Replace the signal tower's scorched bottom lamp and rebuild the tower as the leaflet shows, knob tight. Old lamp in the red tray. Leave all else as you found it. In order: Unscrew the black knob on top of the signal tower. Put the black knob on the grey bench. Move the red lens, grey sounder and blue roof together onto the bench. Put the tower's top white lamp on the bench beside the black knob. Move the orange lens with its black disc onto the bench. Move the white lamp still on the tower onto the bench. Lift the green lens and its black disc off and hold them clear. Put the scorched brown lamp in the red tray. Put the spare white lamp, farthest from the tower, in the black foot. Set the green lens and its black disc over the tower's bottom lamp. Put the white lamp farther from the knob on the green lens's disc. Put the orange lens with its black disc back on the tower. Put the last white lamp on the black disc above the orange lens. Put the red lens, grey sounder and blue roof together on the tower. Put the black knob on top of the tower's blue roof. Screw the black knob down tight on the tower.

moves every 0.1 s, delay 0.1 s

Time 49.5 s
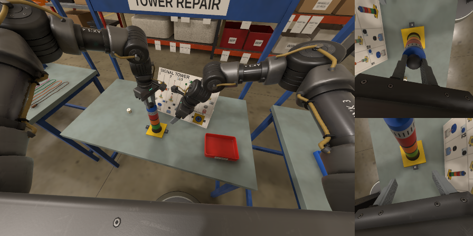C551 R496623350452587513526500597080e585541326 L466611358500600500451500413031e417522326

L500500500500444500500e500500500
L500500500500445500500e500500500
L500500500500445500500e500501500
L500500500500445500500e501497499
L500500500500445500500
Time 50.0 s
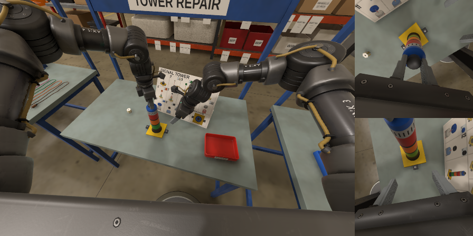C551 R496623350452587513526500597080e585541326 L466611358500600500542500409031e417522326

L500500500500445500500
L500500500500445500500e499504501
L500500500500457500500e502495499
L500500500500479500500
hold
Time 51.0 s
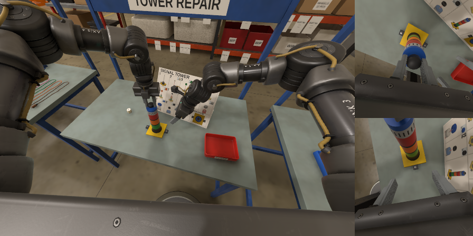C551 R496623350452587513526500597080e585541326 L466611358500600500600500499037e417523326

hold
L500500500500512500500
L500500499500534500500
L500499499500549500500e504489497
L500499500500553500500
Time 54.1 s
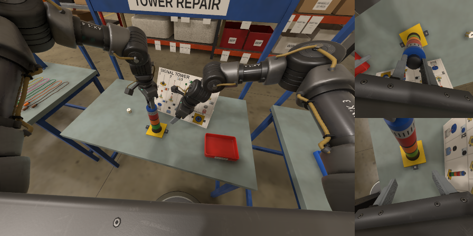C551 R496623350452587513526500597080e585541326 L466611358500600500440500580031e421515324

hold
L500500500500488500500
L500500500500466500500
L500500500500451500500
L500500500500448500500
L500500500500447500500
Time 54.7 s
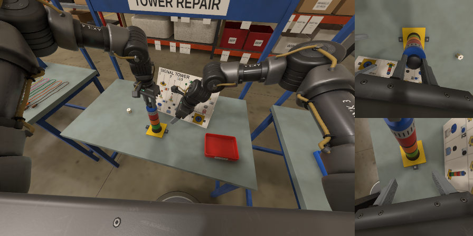C551 R496623350452587513526500597080e585541326 L466611358500600500407500538031e420517325

L500500500500447500500e496508502
L500500500500446500500
L500500500500447500500
L500500500500447500500e500500500
L500500500500446500500
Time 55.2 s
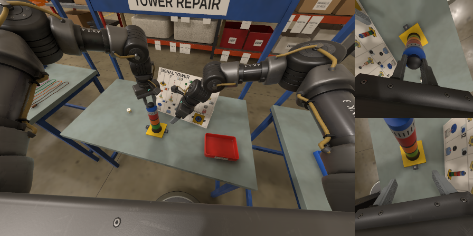C551 R496623350452587513526500597080e585541326 L466611358500600500419500442031e417523326

L500500500500447500500e501497499
L500500500500447500500
L500500500500447500500e500502501
L500499500500446500500e501496499
L500498500500447500500
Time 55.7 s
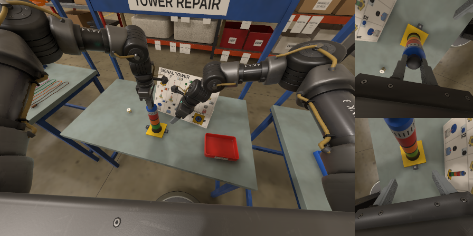C551 R496623350452587513526500597080e586541326 L466611358500600500507500400031e417523326

L500498500500447500500e501497499
L500497500500446500500
L500496500500447500500e500500500
L500495500500446500500e502495499
L500495500500446500500e501495499
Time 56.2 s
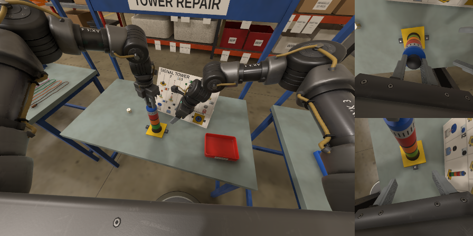C552 R496623350452587513526500597080e586541325 L466611358500600500583500444031e417522326

L500494500500459500500
L500498499500480500500
hold
hold
hold
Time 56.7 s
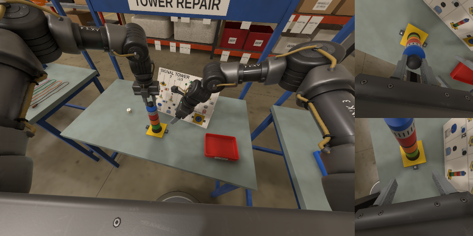C551 R496623350452587513526500597080e586541326 L466610358500600500600500499031e417522326

L500492499
L499484500500501500500
L496479501500504500500
R499500500 L492479503500508500500e499481492
R493500502 L487488506500513500500e497485493
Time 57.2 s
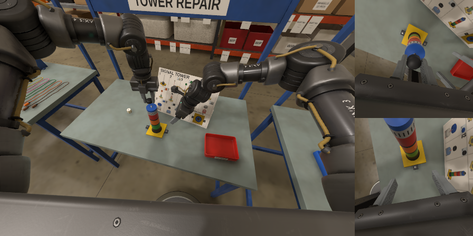C551 R495623350452587513526500597080e585541326 L465603358500600500600500495031e416519325

R486500503 L482500508500516501500e493495496
R477500506 L480506509500517500500e491501498
R470500508 L480507509500518500500e491501498
R466500509 L480507509500518500500
R466500509 L480506508500518500500
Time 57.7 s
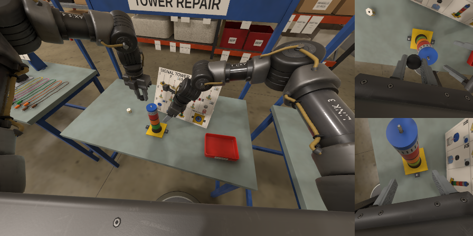C552 R484623353452587513526500597080e576542327 L456603362500600500593500464031e413515322

R469500507 L481506508500518500500
R473500507 L482507508500518500500
R477500506 L481509508500518500500
R479499506500499500500 L481513509501518500500
R482499505e480498498 L481519509501518500500
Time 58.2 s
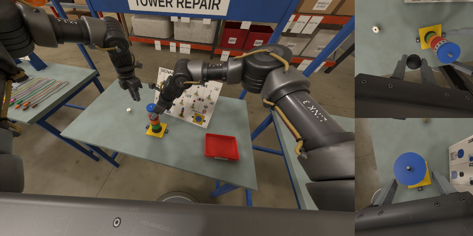C551 R469623357452587513526500597080e560544328 L445608367500600500575499434031e408517322

R486500503 L481526508500518501500e491522505
R493500502 L482535508500518501500e490531507
R498500501 L484543508500516500500e491535507
L486548507500514500500e494536507
L488550505501512500500e495538506
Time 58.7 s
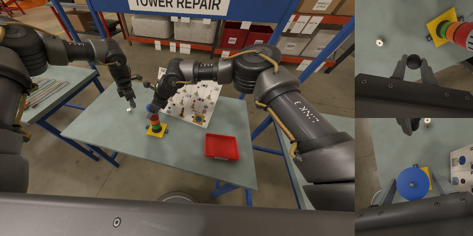C551 R464623358452587512525500597080e553544327 L435626372500600499550499414031e404530324

L488550505501511500500e497539505
L488550505501511500500
L489549505501511500500
L491546504501509500500e503536502
L494537503501506500500e503531501
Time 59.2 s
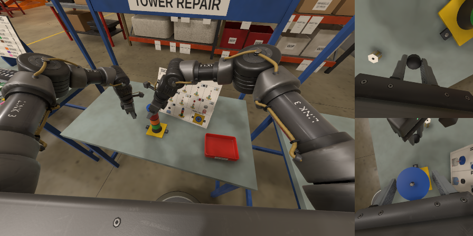C551 R464623358452587512525500597080e553544327 L429654374500600500531500405031e404550327

L498528501500503500500
L500519500
L500513500
L500507500
hold
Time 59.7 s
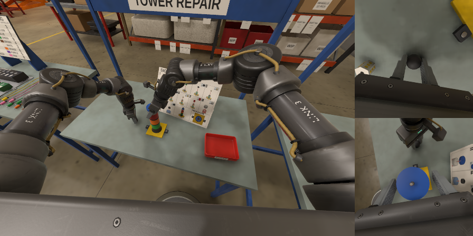C551 R464623358452587512525500597080e553544327 L427666375500600500527500404031e407561328

hold
R500500500500500500460 L500501500500500500519
R500500500500500500460
R500500500500500500460
R500500500500500500460
R500500500500500500460
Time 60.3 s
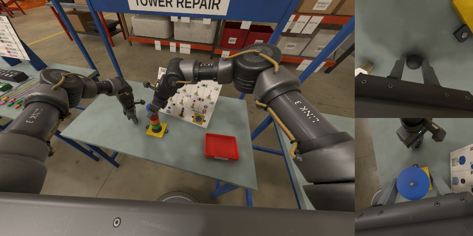C551 R464623358452587512525500597062e553544327 L427666375500600500527500404044e407562328

R500500500500500500490
R500496500500500500490 L500495500
R500488500500500500490 L500487500
R500477500 L501477499500500499500
R501467499 L503469498500500498500
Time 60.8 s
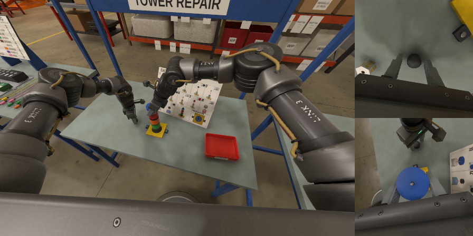C552 R464622358452587512525500597056e553542327 L427665375500600500527500404050e406560328

R501459499 L508462494501500495500
R500457499e502469494 L516458489503500490500
R502457500 L521456486504500486500
R506455500 L523454484504500483500e462478479
R514455501 L525456483504500482500
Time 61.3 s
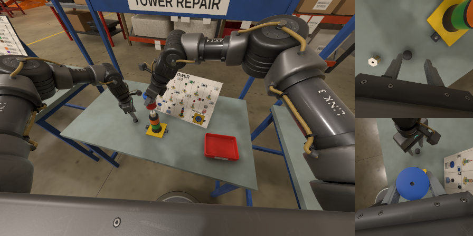C551 R464600358452587512525500597056e554528324 L433644371514599504527501404050e392548322

R522457502 L526461484504500482500
R528474503 L526467484504500482500
R531502503 L526473484504500482500
R529527504 L526479484504501482500
R525541504 L526482484505500481500
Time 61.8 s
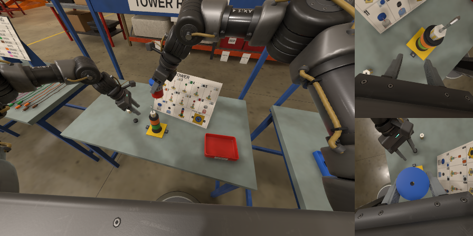C551 R476585360452587513525500597056e566520323 L447624362544589513527500404050e375545310

R520545502e519526506 L527491487504500484500
R519547501e517527505 L529503491503500487500
R519546502e515530505 L527512497502500492500e505515506
R520547502e516531504 L523516502
R520547502e514530503 L518517504
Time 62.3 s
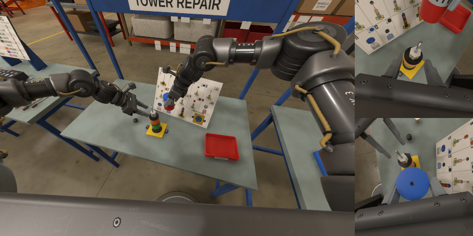C551 R488609361452587512525500597056e577534326 L462622357565574518527500404050e370553306

R519547501e515529501 L515517503
R518546502e513529501 L509511502500500499500
R516546501e510531501
R512544501e504529500
R508545500e499531500
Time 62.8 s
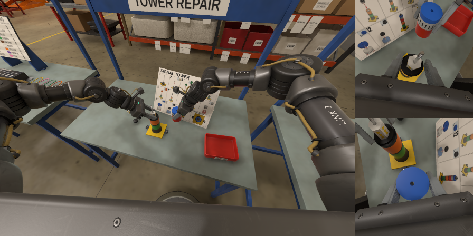C552 R497633362451587512525500597056e583551327 L468629358566573518527500404050e375558310

R503539501e496527499
R501537499e494527499 L500500500
R500528499e496519498
R501518499
R500508500
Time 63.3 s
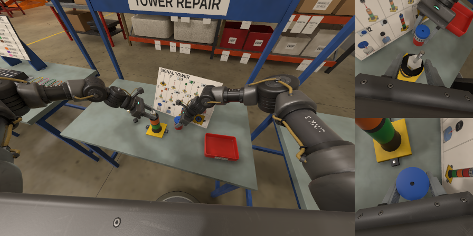C552 R500656362452587512525500597056e581565326 L468628358566573518527500404050e375557310

R500503500
hold
hold
R500500499500500500524 L500500500500500500460
L500500500500500500460
L500500500500500500460
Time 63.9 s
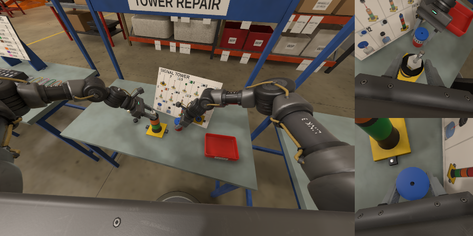C551 R500658362452587512525500597056e581567326 L468628358566573518527500404050e375557310

L500500500500500500460
L500500500500500500467
hold
R501498500 L500498500
R504492499 L500491500
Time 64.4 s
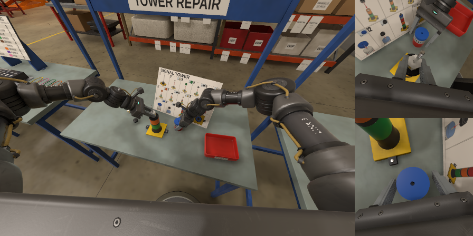C551 R500658362452587512525500597080e581567326 L468628358566573518527500404025e375557310

R509484498 L500482499
R514473496 L500470499
R517462495501500501500 L501460500
R511455495501500504500e525470496 L500455500
R500451496501500506500 L499453500
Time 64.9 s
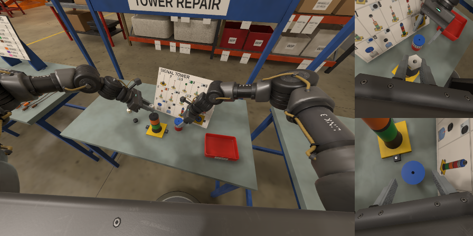C551 R506645360451586513525499597080e589559325 L468614358566573518527500404025e373551309

R482457495502500508500 L497453503e499471496
R464467494502500510500 L492453508
R452481493502500510500 L482462518
R448493493503500510500 L473475527
R450498494503500511500e480521504 L466489534
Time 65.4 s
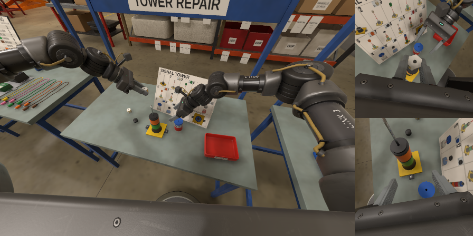C551 R493627358439577516526500597080e590553325 L464592362566573518527500404025e372537307

R457500496503500512500e484523502 L463501537
R467506500503500510500e485522501 L467516533
R475513503502500506500 L473531527
R479517505 L483543518
R480517505 L491550509
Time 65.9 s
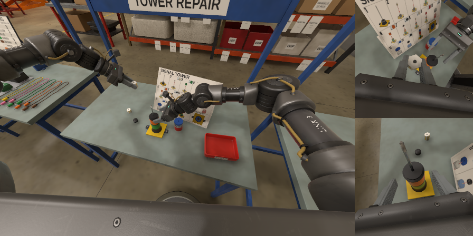C551 R472630356426565519525500597080e580564327 L446596380566573517526499404025e374539308

R482515504 L495554504
R486512504 L497554502e504525505
R493507502 L498553501
L499554501
L498553502
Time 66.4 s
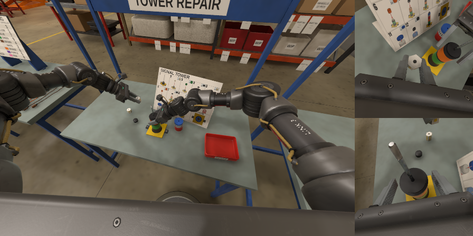C551 R463637358426565519525500597080e571570326 L443627383566573518526499404025e377553312

L498552502
L499550501
L500548500
L500543500
L500536500
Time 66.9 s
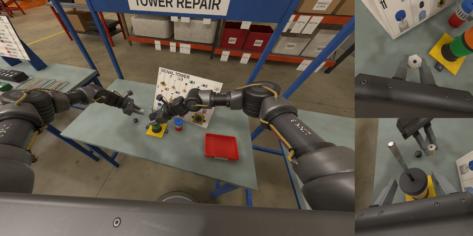C551 R464637358426565520526500597080e571570326 L442655383566573518526499404025e383570315

L500526500
L500516499
L500506499
hold
L500500500
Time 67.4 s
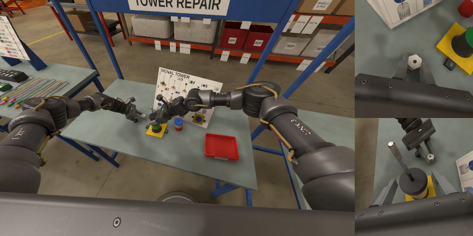C551 R464637358426565520526500597080e571570326 L442665383566573518527500404025e388579315

hold
R500500500500500500460 L500500500500500500525
R500500500500500500460
R500500500500500500460
R500500499500500500460
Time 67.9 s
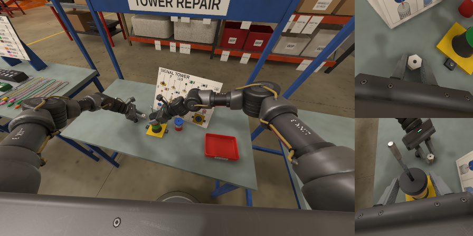C551 R463637358426565520526500597062e571570326 L442665383566573518527500404038e388579315

R500500499500500500460
R500500500500500500490
R500498500500500500490
R500492500500500500490
R500483500
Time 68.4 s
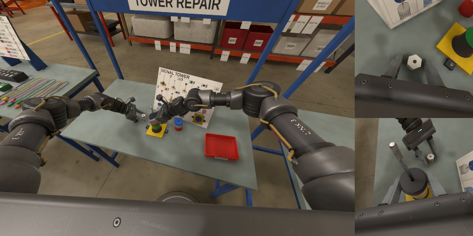C551 R463636358426565520526500597055e571570326 L442665383566573518527500404050e388579315

R500471500e503480503
R500462499e505473503 L500498499
R500457499e504469503 L495494498
R500457500e503470502 L490487497
R500456500e504470501 L485477493e480479493
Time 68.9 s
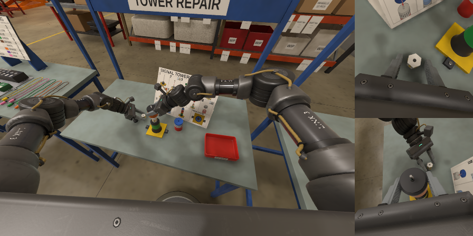C551 R463618358426564520526500597055e573559328 L440663383566573518527500404050e387578315

R500457499 L485467489
R501460493 L496461482
R501467485e506477498 L510460478
R503480470e508484498 L519459476
R505494456e511492498 L523460476
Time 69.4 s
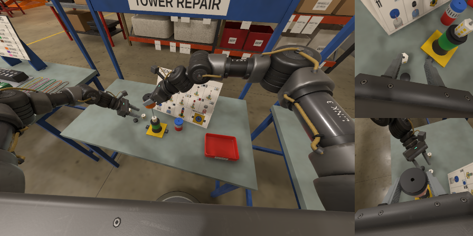C551 R464598354426565520526499597055e575544328 L439645374566573519527500404050e374565308

R505502449e508498499 L525461475
R505507450e503502500 L526465473
R504520457e500512501 L528479472
R503534466e498526502 L531497471
R501544479e498536502 L529510482
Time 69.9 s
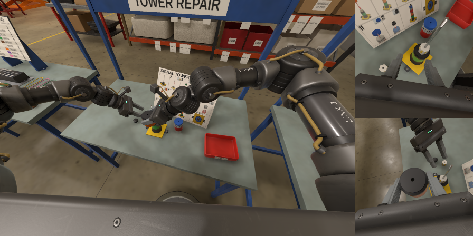C551 R466602331426565520526499597055e578545328 L452629362566573519527500404050e367557304

R501549490e500542500 L525517494
R501552494e501547497 L521520501
R501551496e503549494 L518519504
R501550496e504546492 L515516504
R501549496e503543490 L512512502
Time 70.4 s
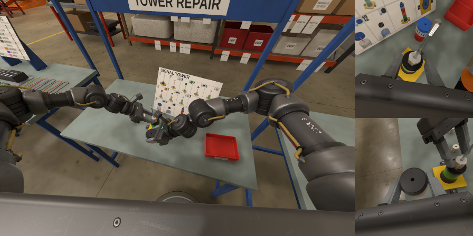C552 R467630323426565519525500597055e578567326 L466638358566573518527500404050e374562308

R501547497e502539489 L506507501
R501545499e501534489
R501540499e500530489
R500533499e499524490
R500524499e499516493
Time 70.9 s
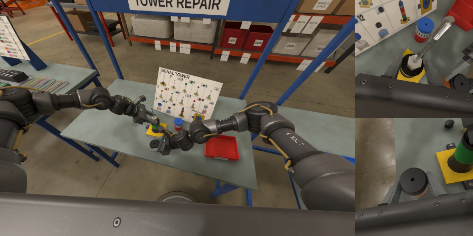C551 R467655322426565519525500597055e579588320 L468640358566573518527500404050e376565310

R500514500e499510496
R501507500e500505498
Re500500500
hold
hold
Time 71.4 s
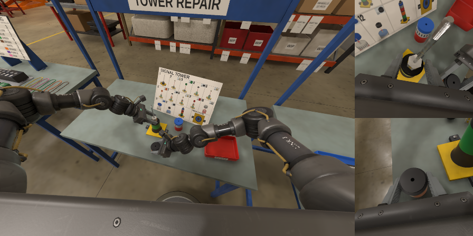C551 R467660322426564520526500597055e578593318 L468640358566573518527500404050e376565310

R499500500500500500525 L501500500500500500460
L501500500500500500460
L500500500500500500460
L500500499500500500460
hold
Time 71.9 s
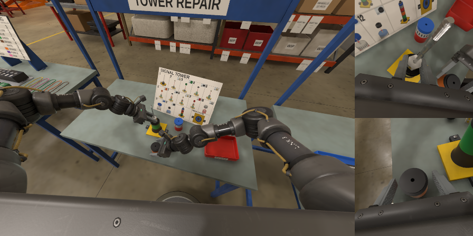C551 R467660323426565520526500597080e578593318 L468640358566573518527500404025e376565311

hold
R501499500 L500499500
R506495498 L499492500
R512489497 L499482500
R520482495 L500471500
R525475495 L500461500
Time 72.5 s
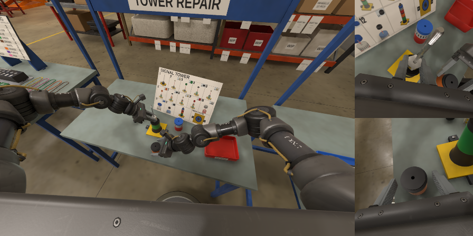C552 R470658322426565520526500597080e581591318 L468637358566573518527500404025e376563310

R523468503e524473505 L500457499
R516464513e517466508 L500456500
R506465527e507463510 L500456500
R498471537e499469509 L498456500
R494484544e493480507 L493458496
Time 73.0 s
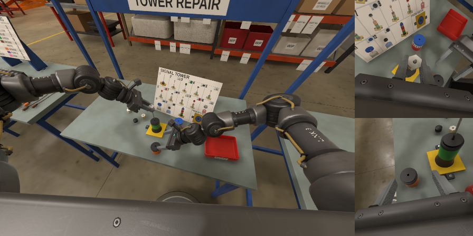C551 R479641327426564520526500597080e591576322 L468614358566573519527500404025e373551309

R494495547e490490505 L485460493
R492503546e486497504 L472466487
R489507543e480501504 L463477482
R485512532e477506503 L463501482
R482516521e475509502 L468525484
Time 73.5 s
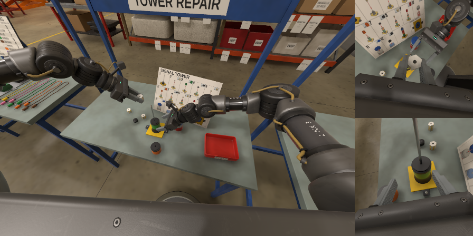C551 R475639351426565519525500597080e583571325 L457595353566573519527500404025e364541298

R481517511 L477541488
R482516507 L483548492e492519489
R485514504 L485549493
R488511503 L485549492
R493506502 L485550492
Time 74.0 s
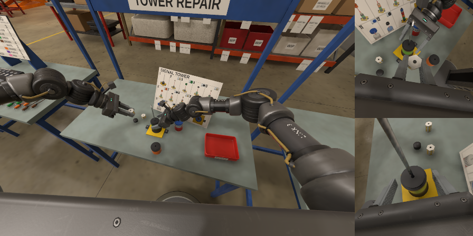C552 R466646358426565519525500597080e571577325 L445613347566573518527500404025e357550289

R498502500 L485550493
L487548494
L489548494e502519500
L492547495e505518504
L495545497
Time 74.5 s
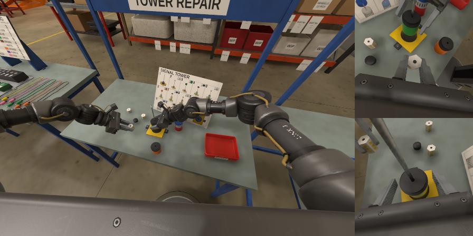C551 R463649358426565520526500597080e569578325 L437643343566573518527500404025e356562287

L498540499
L500534500
L500525499
L500515499
L500506500
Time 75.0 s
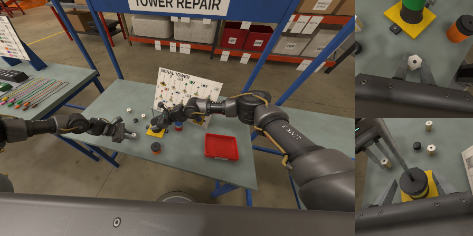C552 R463649358426565520526500597080e569578324 L436664342566573518527500404025e360573290

hold
hold
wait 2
R500500500500500501460 L500500499500500500525
R500500500500500501460
R500500500500500500460
